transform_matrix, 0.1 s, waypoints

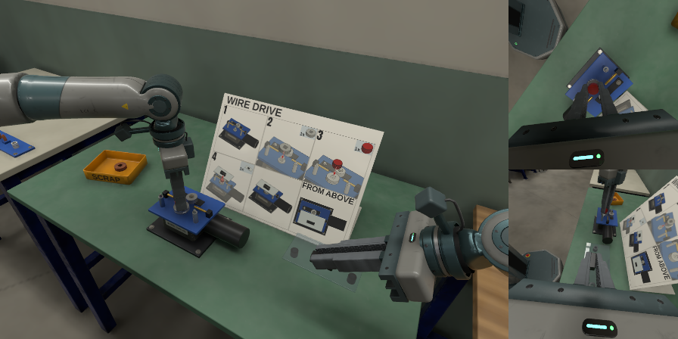R 482 -393 1027, 25 76 -60, 95 -32 -1, 13. L 636 -68 953, 0 0 -100, 85 53 0, 25. Base. Camera 142 -337 1445, 79 15 -60, 19 -98 2
right matrix: 0.198 0.946 0.255 0.482 0.565 -0.323 0.759 -0.393 0.801 -0.006 -0.599 1.027; gripper: 0.013
left matrix: -0.531 0.848 0.000 0.636 0.848 0.531 0.002 -0.068 0.001 0.001 -1.000 0.953; gripper: 0.025
base: 0.000 0.000 0.000

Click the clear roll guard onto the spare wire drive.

right matrix: 0.196 0.944 0.265 0.482 0.564 -0.330 0.757 -0.392 0.802 0.001 -0.597 1.027; gripper: 0.000
left matrix: -0.872 0.490 -0.001 0.635 0.490 0.872 0.003 -0.069 0.002 0.002 -1.000 0.953; gripper: 0.029
